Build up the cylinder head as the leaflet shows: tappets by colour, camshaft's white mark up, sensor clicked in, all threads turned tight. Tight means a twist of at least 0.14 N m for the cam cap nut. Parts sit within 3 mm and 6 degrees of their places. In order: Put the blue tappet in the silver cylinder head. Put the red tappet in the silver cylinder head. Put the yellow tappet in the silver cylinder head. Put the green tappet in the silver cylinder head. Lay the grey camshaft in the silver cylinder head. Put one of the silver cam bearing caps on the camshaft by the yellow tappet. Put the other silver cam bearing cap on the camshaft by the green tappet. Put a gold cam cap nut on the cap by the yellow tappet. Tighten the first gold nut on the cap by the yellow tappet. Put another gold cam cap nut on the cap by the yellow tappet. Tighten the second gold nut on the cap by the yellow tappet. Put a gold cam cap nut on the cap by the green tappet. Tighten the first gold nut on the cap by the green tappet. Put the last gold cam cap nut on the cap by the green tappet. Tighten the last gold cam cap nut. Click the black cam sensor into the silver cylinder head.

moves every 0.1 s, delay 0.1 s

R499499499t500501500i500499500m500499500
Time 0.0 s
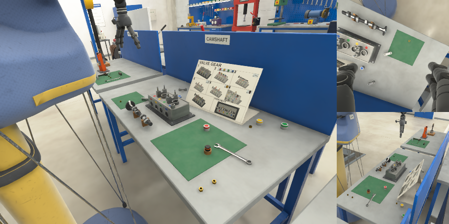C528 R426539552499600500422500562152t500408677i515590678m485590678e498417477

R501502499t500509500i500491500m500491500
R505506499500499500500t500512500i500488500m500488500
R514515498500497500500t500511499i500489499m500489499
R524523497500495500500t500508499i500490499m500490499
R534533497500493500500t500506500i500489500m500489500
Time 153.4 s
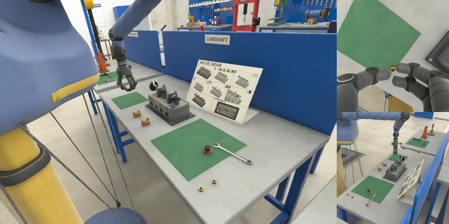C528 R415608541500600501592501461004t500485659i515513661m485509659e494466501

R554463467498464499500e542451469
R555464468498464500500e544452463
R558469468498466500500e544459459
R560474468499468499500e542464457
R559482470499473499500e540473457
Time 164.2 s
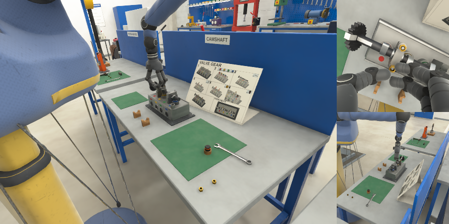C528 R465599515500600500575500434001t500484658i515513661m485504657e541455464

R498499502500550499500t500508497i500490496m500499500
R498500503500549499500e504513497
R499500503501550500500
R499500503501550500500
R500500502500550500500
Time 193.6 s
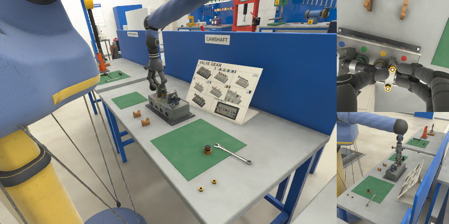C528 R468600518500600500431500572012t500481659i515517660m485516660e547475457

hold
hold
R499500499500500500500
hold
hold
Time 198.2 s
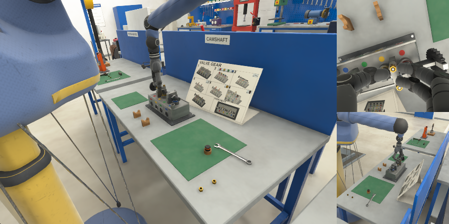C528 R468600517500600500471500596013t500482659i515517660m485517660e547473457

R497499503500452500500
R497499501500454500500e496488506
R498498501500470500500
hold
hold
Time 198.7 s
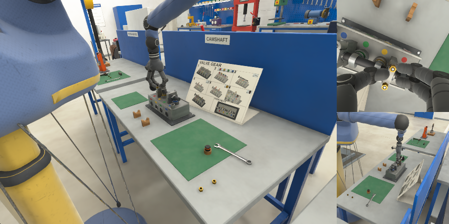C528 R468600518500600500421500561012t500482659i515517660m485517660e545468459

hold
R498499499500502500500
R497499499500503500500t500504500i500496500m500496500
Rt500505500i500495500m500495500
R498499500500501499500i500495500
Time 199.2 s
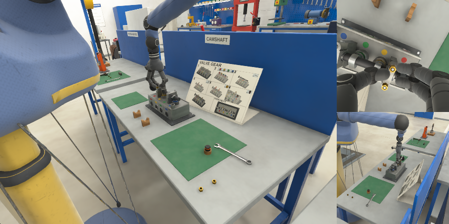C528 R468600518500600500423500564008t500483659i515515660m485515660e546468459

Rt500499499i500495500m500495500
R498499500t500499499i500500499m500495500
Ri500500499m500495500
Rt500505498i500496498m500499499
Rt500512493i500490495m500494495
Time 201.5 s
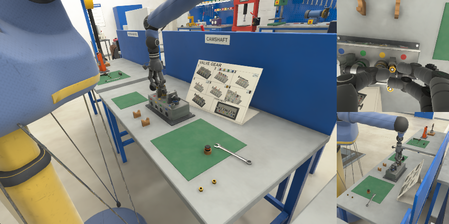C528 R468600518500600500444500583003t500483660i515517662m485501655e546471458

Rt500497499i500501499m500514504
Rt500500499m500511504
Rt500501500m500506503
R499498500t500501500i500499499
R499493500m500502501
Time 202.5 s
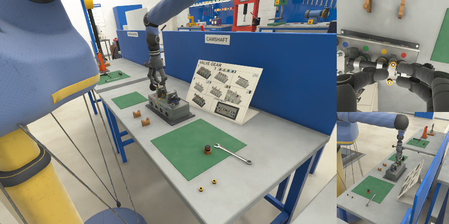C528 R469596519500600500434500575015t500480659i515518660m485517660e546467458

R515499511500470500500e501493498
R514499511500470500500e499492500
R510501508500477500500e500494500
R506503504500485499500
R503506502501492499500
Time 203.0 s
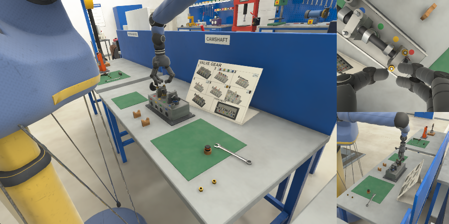C528 R477596524500600500407500536015t500480659i515518660m485517660e547463457

R499512499
R499506500
R499501500
hold
hold
R498498500500501500500t500502500i500499500m500499500
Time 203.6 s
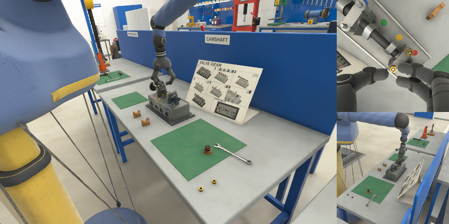C528 R477600525500600500405500532015t500480659i515518660m485517660e546465458

R498499500500502500500t500505498i500496499m500496499
R498499500t500505500i500495500m500495500
Ri500495500m500495500
Rt500498501i500496501m500496501
Ri500495500m500495500
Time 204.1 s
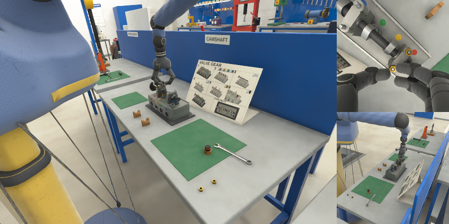C528 R477600525500600500406500534006t500484659i515514660m485512660e546465458

Ri500501500m500495500
Rt500506497i500496497m500496498
Rt500515492i500490493m500492494
Rt500521487i500483490m500487490
Rt500519488m500490493
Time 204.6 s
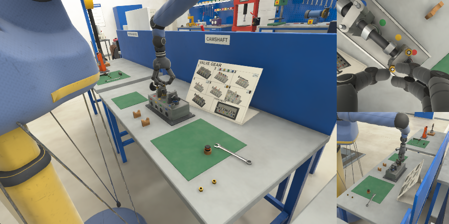C528 R477600525500600500406500534002t500484658i515513660m485506658e546465458

R497499500500501500500t500519487i500480489m500494497
R497499500500505500500i500480488
R498499500500510500500t500521486i500478488m500494498
R498499500500512500500
R498500500500513500500
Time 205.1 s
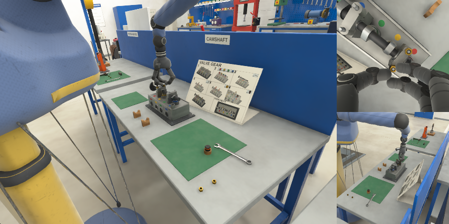C528 R478600525500600500408500540000t500486659i515514661m485499654e547466457

R497500500500513500500
R497500500500513500500
R497500500500513500500e501504500
R497500500500513500500
R497500500500513500500
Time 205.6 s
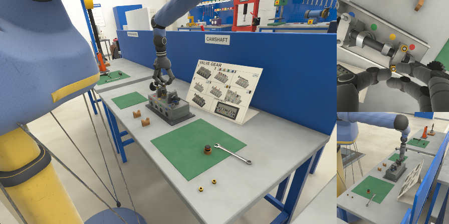C528 R478599524500600500419500559000t500486659i515514662m485498655e547467456

R497500500500513500500
R497500499500514499500i500477486m500495496
R497500499501514499500
R496500499501513500500
R496500499500512500500
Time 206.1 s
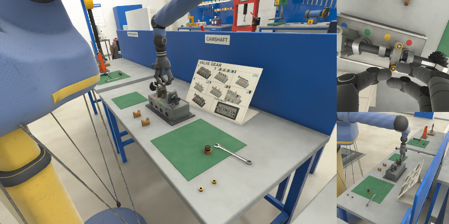C528 R479599524500600500436500577000t500486659i515514662m485498655e548470455

R496500499500508500500e500501500
Re500500500
hold
hold
Rt500516489i500482490m500496497
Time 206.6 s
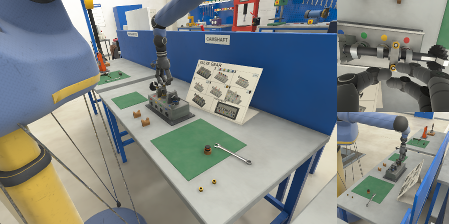C528 R479599524500600500443500582000t500486659i515514662m485498655e548469455

Rt500506497i500493497m500499499
Rt500499500i500501500m500501500
Rt500498500i500502500m500502500
Rt500496500i500504500m500503500
Rt500496499i500505500m500505500
Rt500495499i500503499m500513503
Rt500498499i500500499m500513504
Rt500501500i500499499m500511504
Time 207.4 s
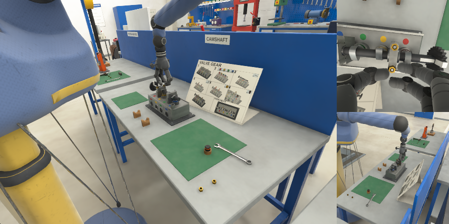C528 R478600524500600500443500582008t500481659i515518662m485505656e548470456

hold
R498499500500497500500i500499499
R498499501500480500500
R497498502500464500500
R498498501500471500500e498492503
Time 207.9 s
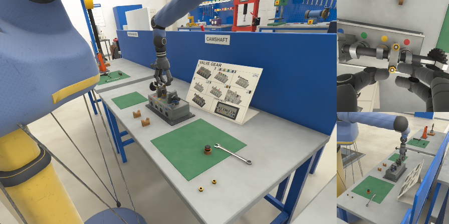C528 R478600524500600500428500570012t500482659i515517660m485516660e548468456

R498499500500488499500
hold
hold
R499499499500503500500m500501501
R498499498500504500500t500505500i500496500m500496501
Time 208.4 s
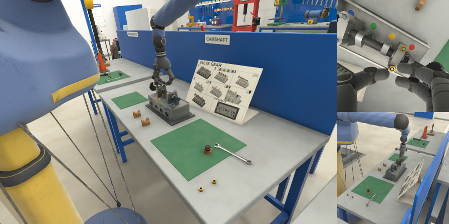C528 R477600525500600500417500555012t500482659i515517660m485516660e547467457

R498499498500503500500i500495500
Rt500505500i500495500m500495500
Rt500499499i500495500m500494499
Ri500499500m500494500
Rt500508495i500494497m500495497
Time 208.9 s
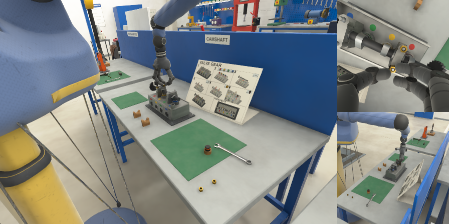C528 R477600524500600500419500559005t500484659i515512661m485509660e547467457

Rt500515491i500490493m500492494
R498498500t500518489i500487492m500491493
R498498501500501500500t500519487i500484490m500492494
R497498501500505500500t500520486i500482489m500494497
R498498501500510500500
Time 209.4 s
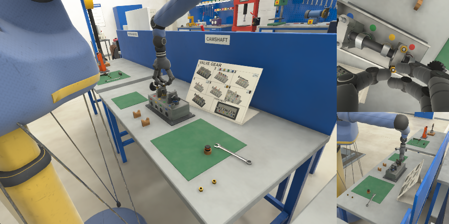C528 R478600524500600500420500560000t500485659i515513661m485500654e547467457

R498498501500512500500t500522485i500479488m500494497
R498498501500513500500m500494497
R498499501500513500500t500522485
R498499501501513500500
R498499502501513500500
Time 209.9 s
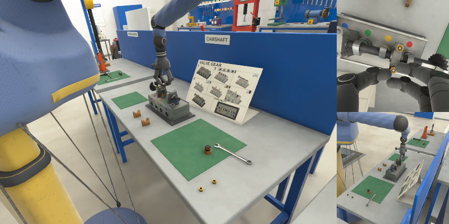C528 R478600524500600500433500574000t500486659i515513661m485498655e548469456

R498499502500512500500
R498499502500508500500
hold
Re500499500
hold
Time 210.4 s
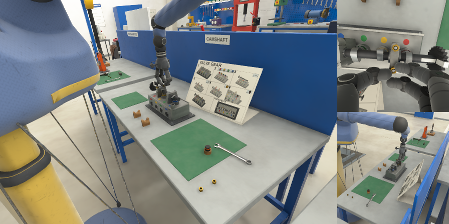C528 R478600523500600500445500584000t500486659i515513661m485498655e548470455

hold
Rt500517489i500484491m500496497
Rt500506497i500494497m500499499
Rt500499500i500501500m500501500
Rt500498500i500503500m500502500
Rt500497500i500504500m500503500
Rt500496499i500505500m500505500
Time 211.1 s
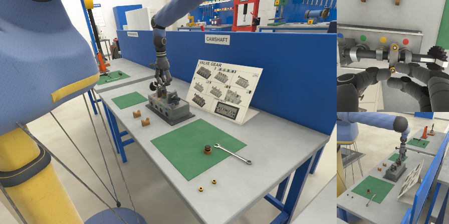C528 R478600524500600500445500584000t500484660i515513661m485499655e548470455

Rt500496499i500503499m500512503
Ri500501499m500512504
Rt500501500m500510504
Ri500499500
R499498500t500502500m500503502
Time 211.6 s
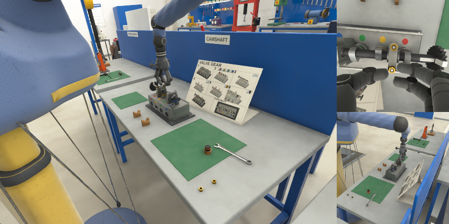C528 R478600524500600500445500584012t500480659i515517660m485513658e548470455

R499493500
R499487500t500501500
R499480499
R498476499
R498478499
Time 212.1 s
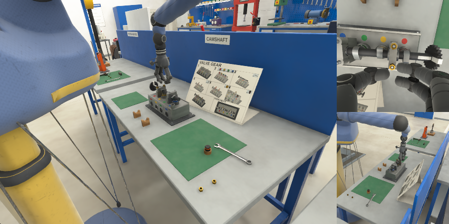C528 R478595524500600500445500584011t500482659i515516660m485515660e549468454

R498484500e500489499
R499491500e500493500
hold
hold
hold
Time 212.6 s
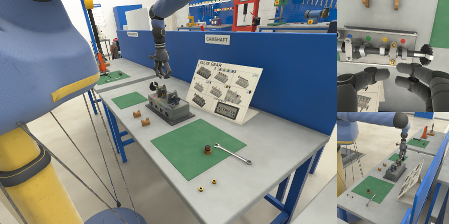C528 R478588524500600500445500584011t500482659i515516660m485515660e549463454

B500500499
B500500491
B500500475
B500500458
R499498498 B500500445
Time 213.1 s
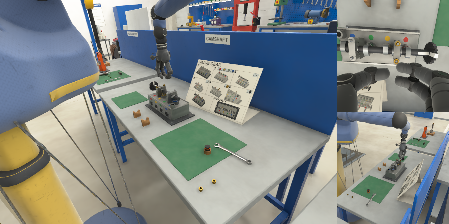C528 R482589521500600500448500585011t500482659i515516660m485515660e551463448

B500500437
B500500433
B500500437
B500500445
B500500459
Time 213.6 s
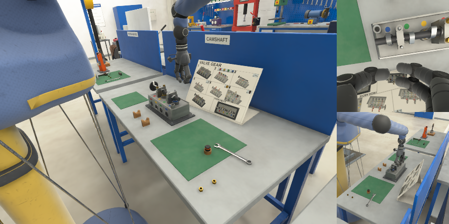C528 R509588493500600500468500595011t500482659i515516660m485515660e561463407

B500500474
hold
hold
hold
hold
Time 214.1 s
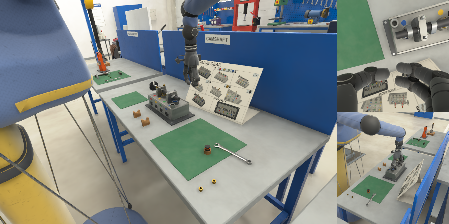C528 R517589482500600500476500597011t500482659i515516660m485515660e562463392

hold
R499500493500499500500t500497500i500503500m500504500
R498503485500498500500
R498506471500496500500t500497500
R499509457500494500500
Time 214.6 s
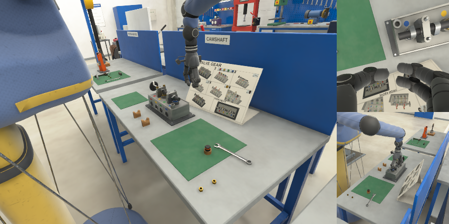C528 R517589479500600500475500597015t500480659i515518660m485518660e562463390

R500511444500492500500e509505449
R500513436500489500500e507506444
R499513432500486500500e505505439
R499513431499485500500
R499512432499485500500
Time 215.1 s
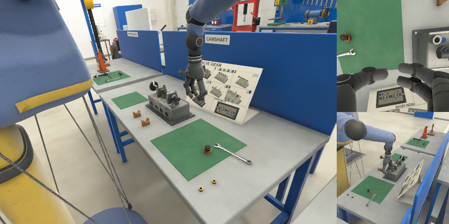C528 R519597446500600501455499589017t500479659i515519660m485519660e567466357

R499513432499484500500
R499514431499483500500e492508428
R499513431499483500500e488505427
R499513432500483500500e481506424
R499514432500484500500e475508422
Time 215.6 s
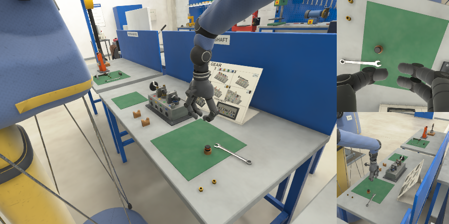C528 R520604409500600500430500572017t500479659i515519660m485519660e562470319

R499515432499485500500e472507422
R499516433499486500500e466507425
R500519436500487500500e461506428
R500521439500488499500
R499524452500491499500
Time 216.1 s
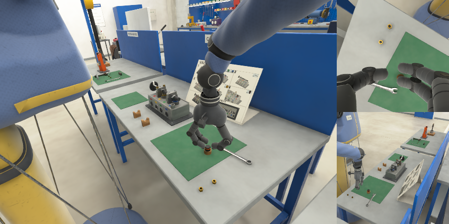C528 R521613377499600500415499553017t500479659i515519660m485519660e549473287

R498525467499494500500
R500521484
R500515496500499499500e495509495
R499507501e496507495
R498502499e497502496
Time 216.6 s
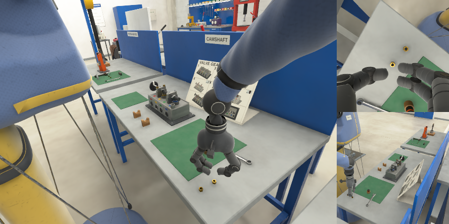C528 R521625362500600500410500544017t500479659i515519660m485519660e541477274

hold
R498498500500500500500
R498498501500501500500
R499499501500504500500
R500501500500510500500e495505494
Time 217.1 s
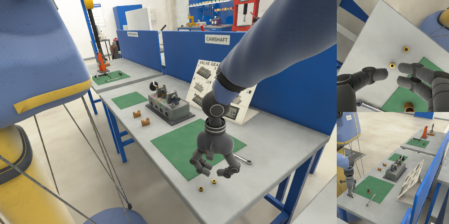C528 R521625362500600500411500545017t500479659i515519660m485519660e541477274

R501503501500520500500
R501505501500529500500
R502507502500536500500
R502511501500538500500
R502515502500531500500
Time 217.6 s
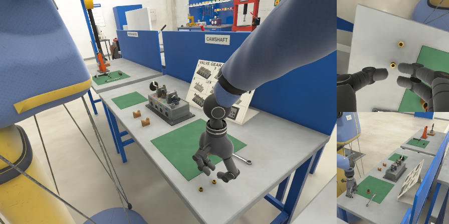C528 R522628362500600500436500577017t500479659i515519660m485519660e541480274

R501518501500520500500
R499515501500509500500e505504507
R499510500t500506500i500495500m500496500
R499504500m500495500
R498500500t500506500i500494500m500495500
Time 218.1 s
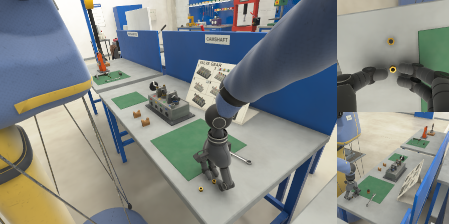C528 R523636362500600500464500593015t500480659i515518660m485519660e543483279

Rt500504500i500494500m500495500
Rt500503500i500494500m500495500
Rt500498500i500499499m500495500
Rt500498499m500495500
Rt500502498i500497498m500500499
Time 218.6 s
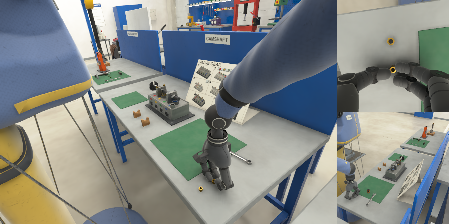C528 R523637362500600500464500593004t500484659i515513661m485510660e543483279

Rt500505498i500495498m500500499
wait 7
R499499500
hold
hold
R499494500
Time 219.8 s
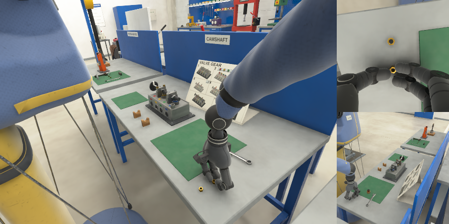C528 R523637362500600500464500593003t500485659i515513661m485509659e543483279

R499488501
R497479507500493500500
R496473515500484500500
R493469532500472499500
R490468547500461499500e523498537
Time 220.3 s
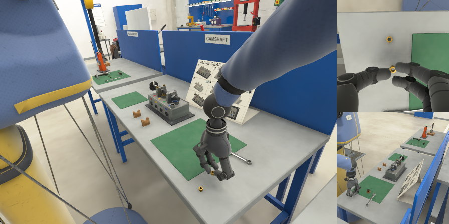C528 R522628367500600500449500586003t500485659i515513661m485509659e543481278

R488471555499454500500e531497551
R488475556499450500500e530498556
R488479553499449500500e526500555
R488480550500448500500e522497553
R488481547500449500500e519494552
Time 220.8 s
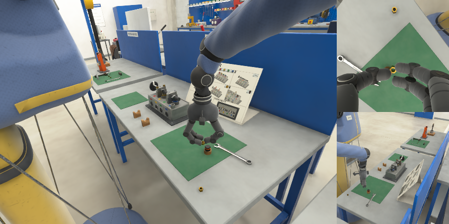C528 R516614395500600500401500516003t500485659i515513661m485509659e557480304

R489481546500448500500e516493552
R490481545500448500500e513492550
R490482543500449500500e510491547
R490482543500449500500e508491547
R490482542500448500500e506488547
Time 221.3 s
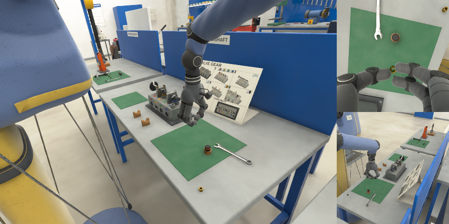C528 R511605418500600500430500429003t500485659i515513661m485509659e565476334

R490483542500448500500e505487545
R491482542500449500500e502487545
R490483542500449500500e501488543
R490482544501448500500e500486543
R490483545501449500500e498486543
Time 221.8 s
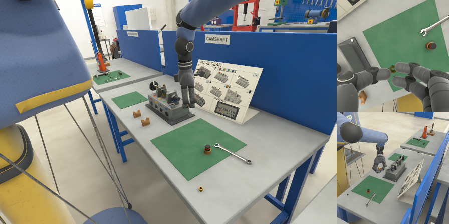C528 R506596441500600500518500402003t500485659i515513661m485509659e567469361

R489484546501448499500e495485546
R489485547500448499500
R489485550500448500500
R488485554500449500500
R487487558501449500500e484485553
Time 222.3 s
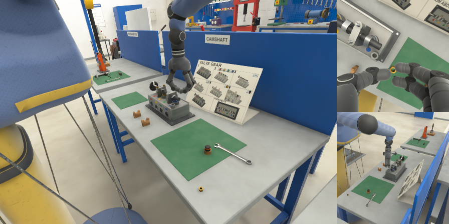C528 R500588470500600500594500467003t500485659i515513661m485509659e561459393

R487492558501454500500
R488498554501460500500
R491507540501471499500
R494513525500480499500
R496516512501489500500
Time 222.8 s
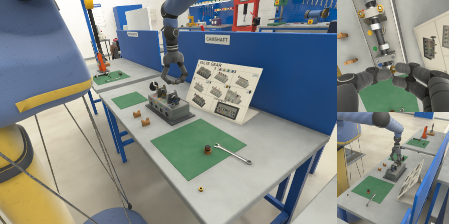C528 R494589493500600500596500527003t500485659i515513661m485509659e554456413

R498514504501496500500
R499509499
hold
R498499500
hold
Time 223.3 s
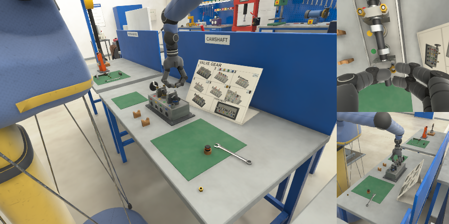C528 R494594495500600500594500534003t500485659i515513661m485509659e552460417

R498499500500499500500
R499502500500495500500
R499506500500492500500
R499508500500494500500t500503498i500494496
R499509501500497500500
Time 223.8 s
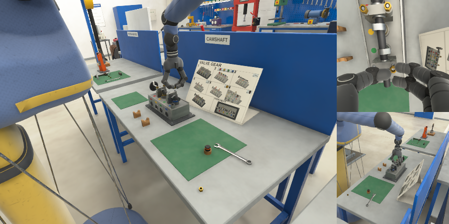C528 R494596495499600500591500541003t500485659i515513661m485509659e552460418

R498508501
R498507500500503499500
R497503500500520499500
R496500499500539500500e503513496
R496499500500548500500
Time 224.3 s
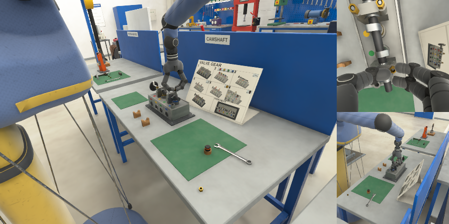C528 R494599495500600500597500524004t500485659i515513660m485509659e552464418

R496499500500549500500
R496499501500550500500
R496499502500551500500
R497499502500549500500e501513497
R497499503500549499500
